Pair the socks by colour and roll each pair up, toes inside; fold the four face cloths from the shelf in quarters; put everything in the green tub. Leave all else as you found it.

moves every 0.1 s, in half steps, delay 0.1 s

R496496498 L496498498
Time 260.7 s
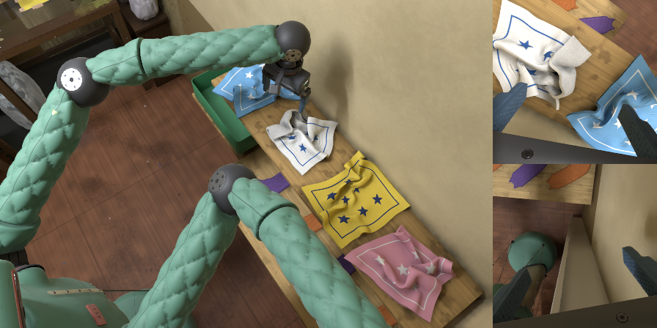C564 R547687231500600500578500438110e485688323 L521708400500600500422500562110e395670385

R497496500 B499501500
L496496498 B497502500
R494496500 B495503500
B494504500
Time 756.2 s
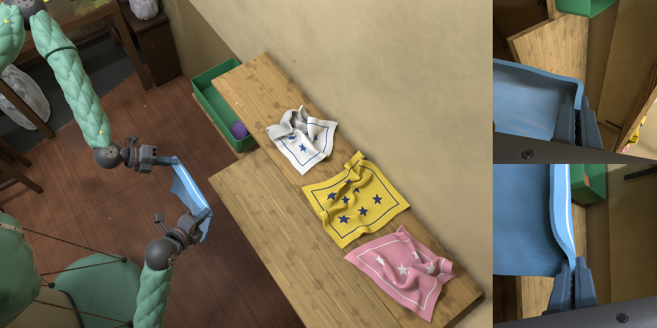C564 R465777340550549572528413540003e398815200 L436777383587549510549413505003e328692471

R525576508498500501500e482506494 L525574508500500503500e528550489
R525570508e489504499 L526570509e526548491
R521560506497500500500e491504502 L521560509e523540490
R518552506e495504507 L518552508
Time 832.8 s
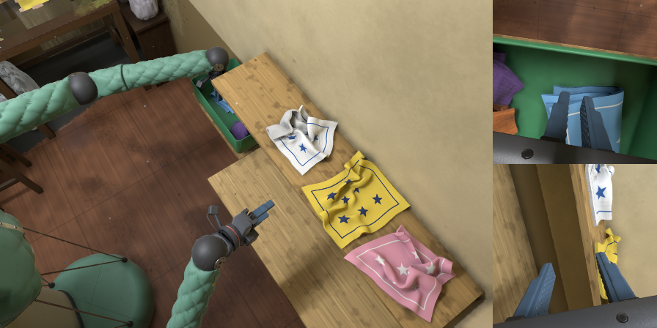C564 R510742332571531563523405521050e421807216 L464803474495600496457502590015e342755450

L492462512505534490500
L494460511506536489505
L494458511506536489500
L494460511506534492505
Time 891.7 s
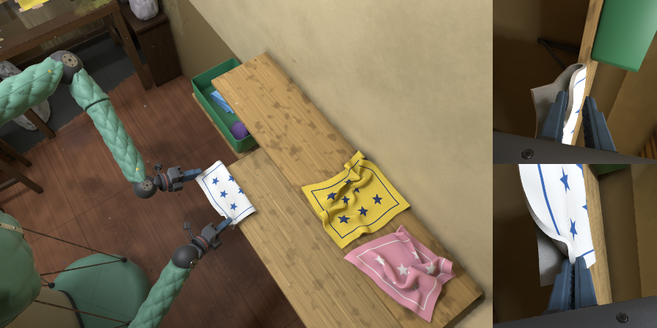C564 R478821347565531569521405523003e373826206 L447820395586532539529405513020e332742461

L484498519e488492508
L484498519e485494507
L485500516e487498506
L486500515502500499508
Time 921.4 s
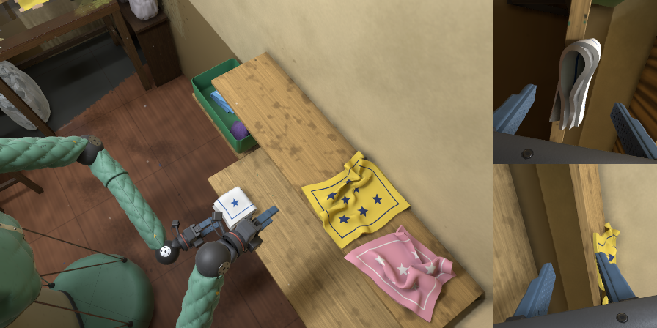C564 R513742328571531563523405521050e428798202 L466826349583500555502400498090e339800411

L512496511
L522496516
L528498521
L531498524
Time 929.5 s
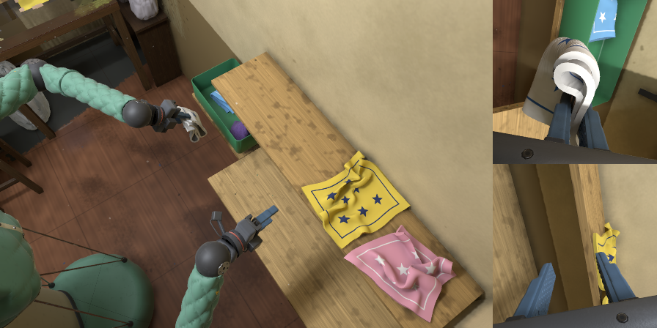C564 R513742328571531563523405521050e427798202 L440773432556574537562433541010e298754467

L499490548489500518500
L508492552487500519500
L516492555487500519500
L523490557487500519500
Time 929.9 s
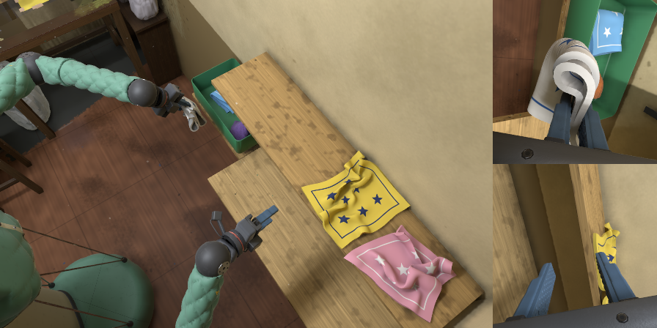C564 R513742328571531563523405521050e427798202 L440771443546584530570445546010e300749469

L526492557487500519500
L530492559487500519500
L531492558487500519500
L534490558489500520500
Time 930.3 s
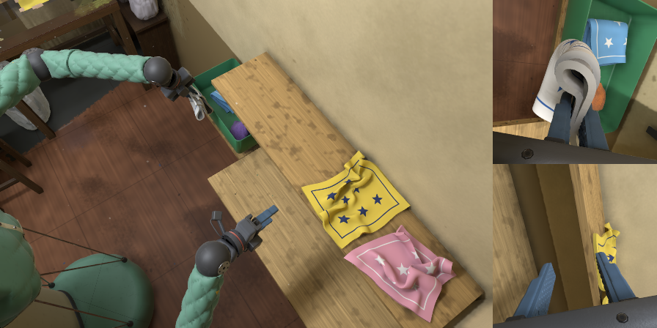C564 R513742328571531563523405521050e427798202 L447770455534591522576459550010e308745468

L534492555489500520500
L533492551487498519500
L531494545489498518500
L527494537490500516500
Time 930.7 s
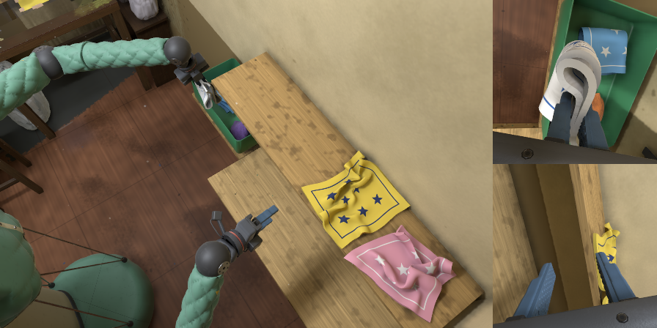C564 R513742328571531563523405521050e427798202 L454770466522596514580474554010e317742467

L525494532490500516500
L518496524490500516500
L513496518490500516500
L509504508489500515500
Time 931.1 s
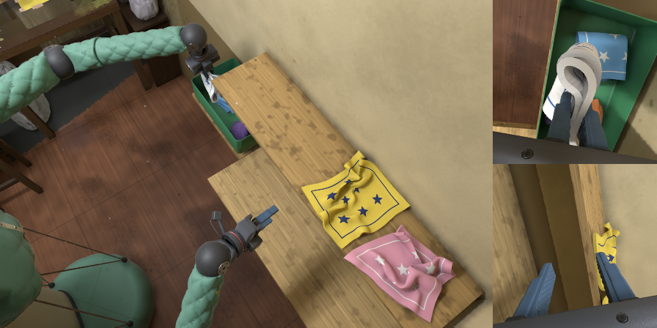C564 R513742328571531563523405521050e427798201 L460769473509599507583488555010e331737464

L505516503491500513500
L506532498491500513500
L505544496492500515500e544504475
L508552493492500515500e546508471
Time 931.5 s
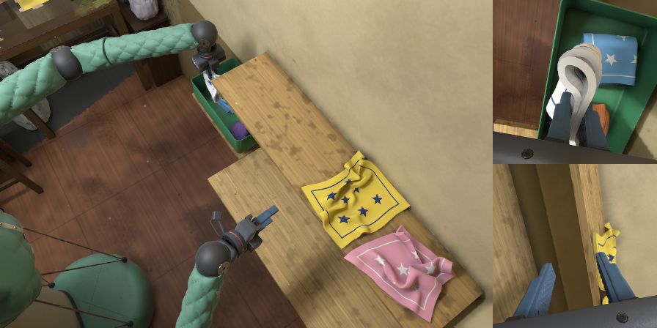C564 R513742328571531563523405521050e427798201 L462774474499600499583501555010e337738460

L506556492492500512500e546512471
L505556493492500512500
L503548495495500510500
L500536494495500507500
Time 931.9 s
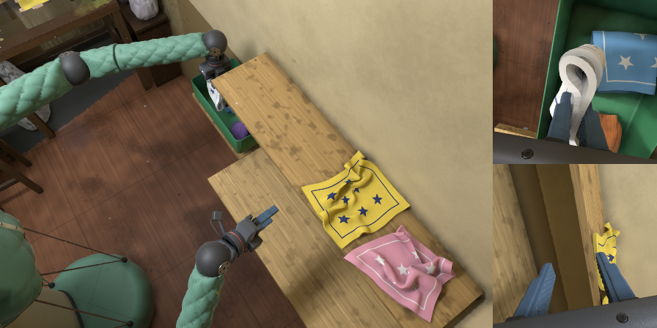C564 R513742328571531563523405521050e427798201 L463785472492599495583510555010e342740457

L499524496
L499510498497500503500
hold
hold
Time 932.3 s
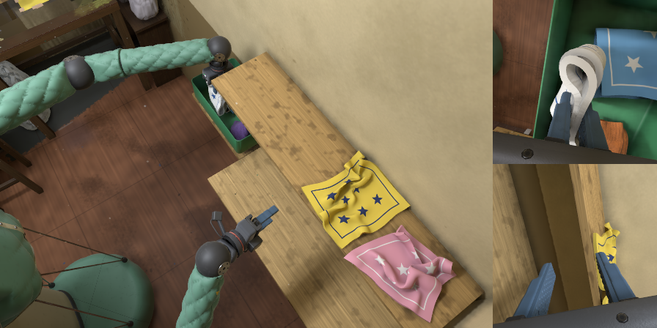C564 R513742328571531563523405521050e427798201 L464791472488599492583514555010e345742455

hold
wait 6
L496502498
L496508498500500503500
L496516498498500504500
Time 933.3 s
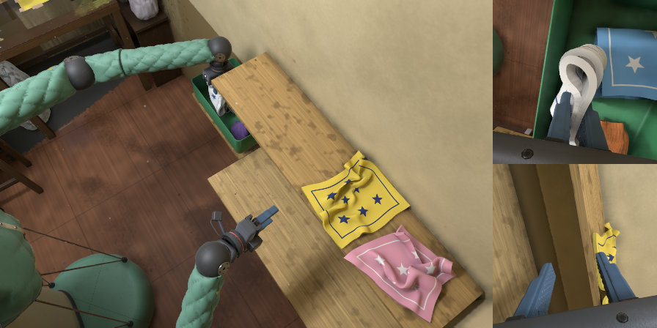C564 R513742328571531563523405521050e427798201 L464792472488599492582514555010e345742455

L496522498497500505500
L495528497495500504500
L495528497495500504500
L496526498
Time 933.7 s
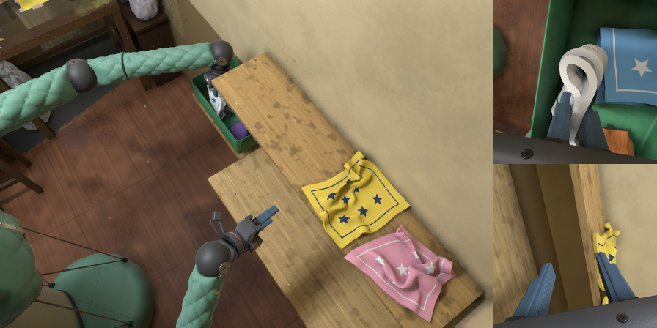C564 R513742328571531563523405521050e427798201 L464798471486598490582517555010e346744453

L497522500498500504500
L500520503
L505514503
L512514508
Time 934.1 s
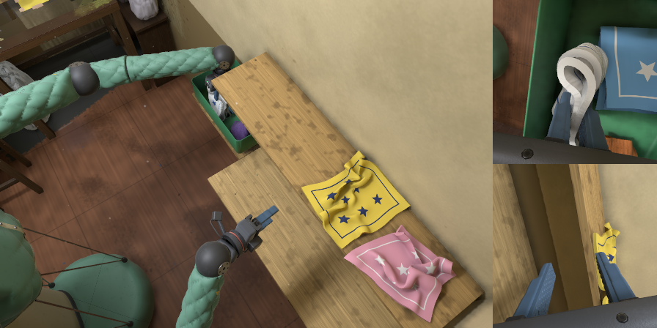C564 R513742328571531563523405521050e427798201 L464803472484598489582519554010e348745452

L515512511
L517512514
L517510514
L518510511
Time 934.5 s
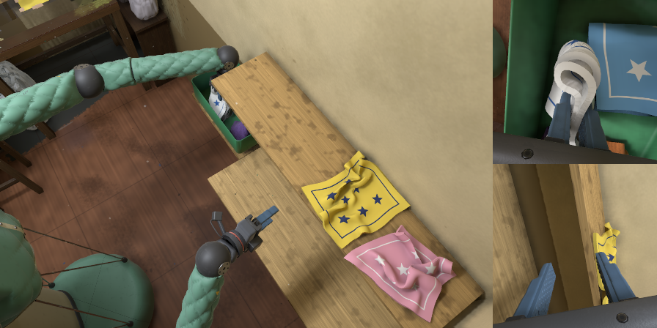C564 R513742328571531563523405521050e427798201 L468806474484598489582520554010e353745449

L515512511
L516512513
L516512513502500499500
L516512513
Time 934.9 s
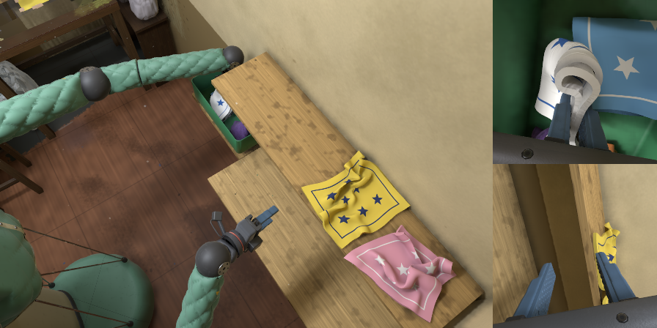C564 R513742328571531563523405521050e427798201 L473810477484598490582519554010e361743443

L515510511
L512508511
L509508508
L505506506500500497500
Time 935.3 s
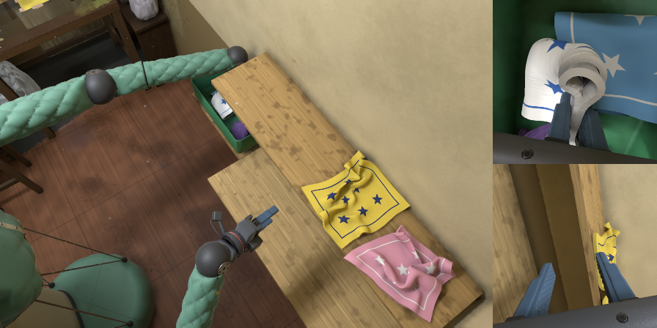C564 R513742328571531563523405521050e427798201 L476812480484598490582519555010e366741439

L501500502
hold
L496496498
hold
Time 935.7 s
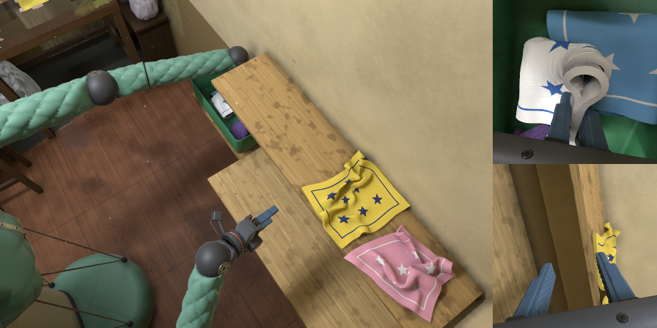C564 R513742328571531563523405521050e427798201 L477813480485598490582518555010e368741438

hold
L496496498
L497496500502500499510
hold
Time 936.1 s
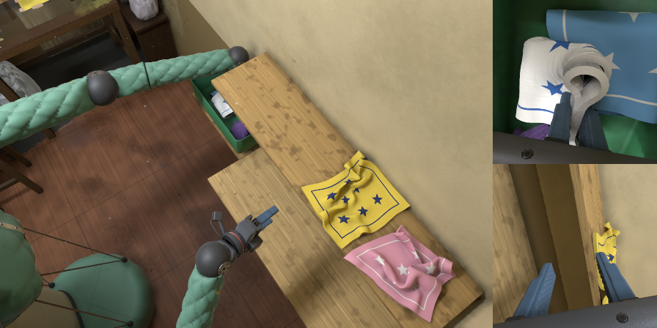C564 R513742328571531563523405521050e427798201 L478813480486599491582517555010e368741438

L496494501502500499520
L498494501500500497500
L500492500500500497510
L500492500500500497500
